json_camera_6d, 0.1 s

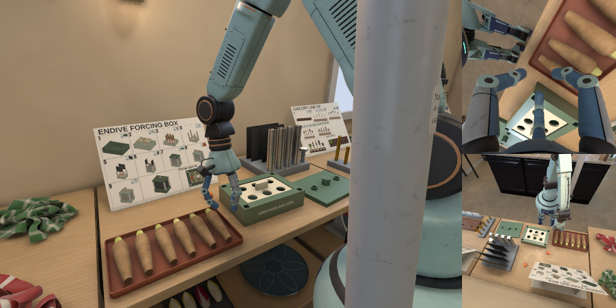R -10 133 617, 12 98 18, -52 -9 85, 48, tips 0 -32 146, 28 16 146, -27 16 146. Base. Camera 449, 0 -94 -34
{"arm": {"position": [-0.010, 0.133, 0.617], "rotation": [-0.849, 0.190, -0.493, -0.515, -0.093, 0.852], "gripper": 0.048, "thumb": [0.000, -0.032, 0.146], "index": [0.028, 0.016, 0.146], "middle": [-0.027, 0.016, 0.146]}, "base": [0.000, 0.000, 0.000]}

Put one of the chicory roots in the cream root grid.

{"arm": {"position": [-0.035, 0.165, 0.589], "rotation": [-0.844, 0.186, -0.502, -0.518, -0.042, 0.855], "gripper": 0.048, "thumb": [0.000, -0.032, 0.146], "index": [0.028, 0.016, 0.146], "middle": [-0.027, 0.016, 0.146]}, "base": [0.000, 0.000, 0.000]}
